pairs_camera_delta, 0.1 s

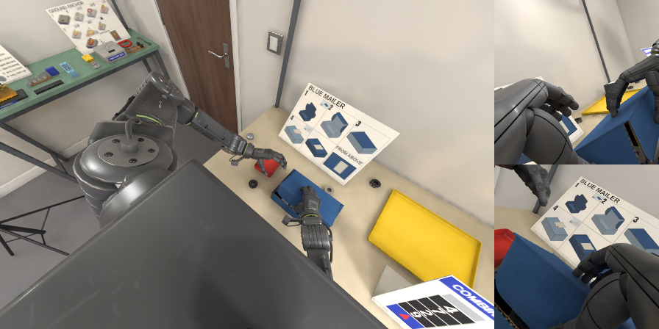R 205 132 646, -8 11 99, 43 -89 13, 61, tips 13 3 105, 18 76 105, 3 77 105, -11 76 102, -23 73 92. L 111 22 663, 55 74 37, -80 36 47, 72, tips 12 3 104, 18 -82 105, 4 -82 105, -10 -82 102, -24 -82 89. Base. Head 42 60. Camera 1601, 0 -50 -87

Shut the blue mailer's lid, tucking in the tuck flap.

R: position x=-2 y=+7 z=+8 rotation rx=+1.8 ry=+1.6 rz=-0.9 grip=-14 thumb thumb_x=-2 thumb_y=+3 thumb_z=+0 index index_x=-1 index_y=+0 index_z=+0 middle middle_x=+0 middle_y=-2 middle_z=+0 ring ring_x=+0 ring_y=-1 ring_z=+0 little little_x=+0 little_y=+0 little_z=+0 | L: position x=-8 y=-12 z=-7 rotation rx=+8.4 ry=-1.8 rz=+8.8 grip=-1 thumb thumb_x=+0 thumb_y=+0 thumb_z=+0 index index_x=+0 index_y=+0 index_z=+0 middle middle_x=+0 middle_y=+0 middle_z=+0 ring ring_x=+0 ring_y=+0 ring_z=+0 little little_x=+0 little_y=+0 little_z=+0 | base forward=+0 left=+0 turn_left=+0.0 | head pan=-0.1 tilt=+0.0
